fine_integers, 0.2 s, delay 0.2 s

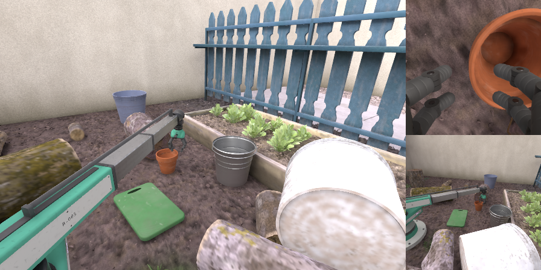R 838 732 176, -5 4 -100, -79 60 7, 47, tips 18 -31 147, 18 31 147, -18 31 147, -18 -31 147. Camera 222 -512 849, 51 77 -38, 84 -55 1
83777,73235,17560,13824,-27855,-967,4651,1842,-3147,14655,1842,3103,14668,-1842,3104,14668,-1842,-3106,14667

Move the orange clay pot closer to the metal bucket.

83776,73227,16145,13824,-27853,-971,4670,1842,-3138,14657,1842,3151,14691,-1842,3151,14691,-1842,-3154,14690
